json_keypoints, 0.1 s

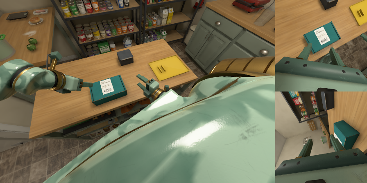R 328 -231 192, 98 11 -13, -14 4 -99, 60. L 444 21 250, 30 -43 -85, -81 -58 1, 60. Base. Camera 85 -39 622, 39 -29 -88, -59 -80 0
{"right": {"points": [209.3, -243.9, 207.6, 333.0, -232.0, 230.9, 322.0, -229.0, 152.2]}, "left": {"points": [408.2, 72.6, 352.2, 411.5, -2.8, 250.7, 476.4, 43.9, 249.7]}, "base": [0.0, 0.0, 0.000]}

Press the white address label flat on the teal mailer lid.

{"done": true}
